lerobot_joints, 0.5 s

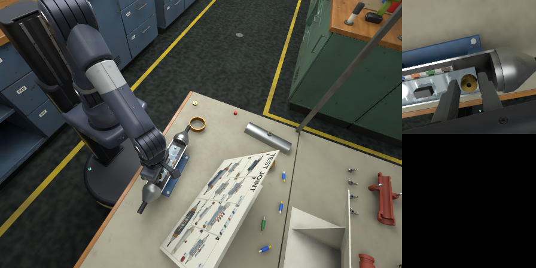R joints 17 30 95 0 56 151, 456 -121 104, 0 0 -100, 20 -98 0, 29. Torso joints 455. Base. Camera 680 -304 785, -23 51 -83, 86 51 8
{"j1.pos": 17.1, "j2.pos": 29.5, "j3.pos": 94.6, "j4.pos": 0.2, "j5.pos": 56.1, "j6.pos": 151.0, "grip.pos": 26, "t1.pos": 454.7, "forward.pos": 0.0, "left.pos": 0.0, "turn_left.pos": 0.0}

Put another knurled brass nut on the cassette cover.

{"j1.pos": 7.5, "j2.pos": 20.7, "j3.pos": 99.6, "j4.pos": 0.2, "j5.pos": 57.9, "j6.pos": 147.6, "grip.pos": 26, "t1.pos": 454.7, "forward.pos": 0.0, "left.pos": 0.0, "turn_left.pos": 0.0}
